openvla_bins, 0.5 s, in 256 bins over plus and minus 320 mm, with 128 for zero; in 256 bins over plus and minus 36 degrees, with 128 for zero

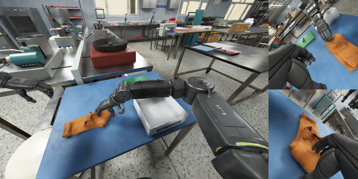R -154 142 494, -9 77 64, -100 -7 -6, 62, tips 13 2 104, 17 77 105, 4 77 105, -10 77 102, -23 78 91. L -426 39 413, 13 72 68, -91 35 -21, 55, tips 13 -5 105, 18 -73 105, 3 -73 105, -11 -73 102, -23 -75 92. Base. Camera 1259, 0 -77 -64

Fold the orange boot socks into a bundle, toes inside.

128 132 132 130 128 128 162 128 130 128 128 126 128 128 126 128 128 126 128 128 126 128 128 128 128 128 128 128 176 128 128 128 128 128 128 128 128 128 128 128 128 128 128 128 128 128 128
